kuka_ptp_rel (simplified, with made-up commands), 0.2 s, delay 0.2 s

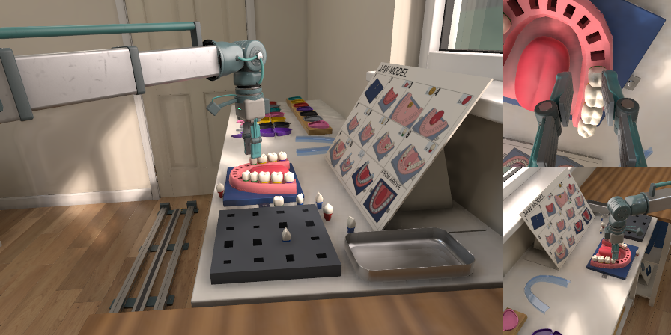R joints 48 91 155 155 0 -91 18, 568 -570 80, 0 0 -100, 91 40 0, 27. Torso joints 610. Base. Camera -227 -573 338, 93 1 -36, -1 -100 -6

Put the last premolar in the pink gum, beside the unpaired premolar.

PTP_REL {A1 4.06, A2 0.02, A3 -9.9, A4 -10.0, A5 0.11, A6 -0.04, A7 -19.94}
GRIP(30.6)
